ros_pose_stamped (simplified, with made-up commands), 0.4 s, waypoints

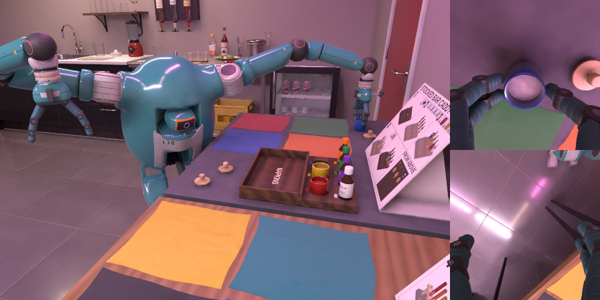R 328 -380 192, 0 0 -100, 0 100 0, 126, tips 0 -75 146, 12 74 147, -12 74 147. L 250 793 47, 0 0 -100, 90 -43 0, 50, tips 0 34 145, 12 -33 146, -12 -33 147. Base. Camera 1298 -259 485, -86 33 -38, 37 93 -2
right_pose: {position: {x: 0.3284, y: -0.3803, z: 0.1924}, orientation: {x: -0.001, y: -1.000, z: 0.000, w: 0.000}}
right_gripper: {position: 0.1261}
right_thumb: {thumb_x: 0.0000, thumb_y: -0.0749, thumb_z: 0.1456}
right_index: {index_x: 0.0115, index_y: 0.0736, index_z: 0.1467}
right_middle: {middle_x: -0.0115, middle_y: 0.0736, middle_z: 0.1467}
left_pose: {position: {x: 0.2503, y: 0.7929, z: 0.0469}, orientation: {x: -0.844, y: -0.536, z: -0.003, w: 0.000}}
left_gripper: {position: 0.0497}
left_thumb: {thumb_x: 0.0000, thumb_y: 0.0338, thumb_z: 0.1455}
left_index: {index_x: 0.0115, index_y: -0.0331, index_z: 0.1464}
left_middle: {middle_x: -0.0115, middle_y: -0.0328, middle_z: 0.1467}
base: {forward: 0.0000, left: 0.0000, turn_left: 0.000}

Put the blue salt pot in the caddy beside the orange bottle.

left_gripper: {position: 0.0295}
left_thumb: {thumb_x: 0.0000, thumb_y: 0.0267, thumb_z: 0.1447}
left_index: {index_x: 0.0115, index_y: -0.0270, index_z: 0.1465}
left_middle: {middle_x: -0.0115, middle_y: -0.0268, middle_z: 0.1459}
